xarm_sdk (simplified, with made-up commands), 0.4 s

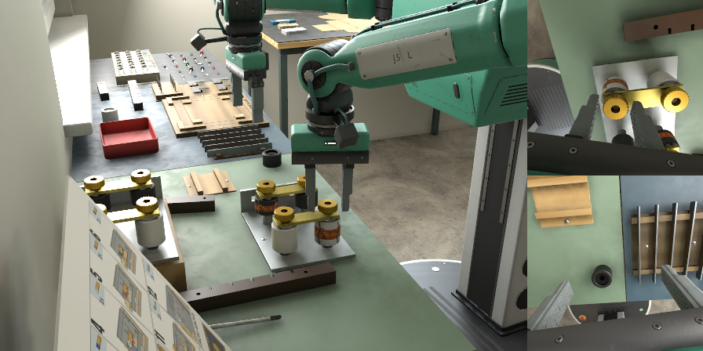R 497 -135 121, 0 0 -100, 0 -100 0, 110. L 505 246 84, 0 0 -100, 92 -40 0, 40. Base. Camera 879 964 504, -32 -85 -42, -93 37 -3
right.set_servo_cartesian([496.8, -134.6, 120.7, -179.8, -0.2, 0.0])
right.set_gripper_position(850)
left.set_servo_cartesian([504.5, 245.6, 83.8, -179.9, -0.2, 66.5])
left.set_gripper_position(310)
base.move(0.0, 0.0, 0.0)

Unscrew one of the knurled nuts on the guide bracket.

right.set_servo_cartesian([496.9, -134.8, 120.6, -179.8, -0.2, 0.0])
left.set_servo_cartesian([505.3, 245.3, 83.3, -180.0, -0.1, 11.7])
base.move(0.1, -0.2, 0.0)
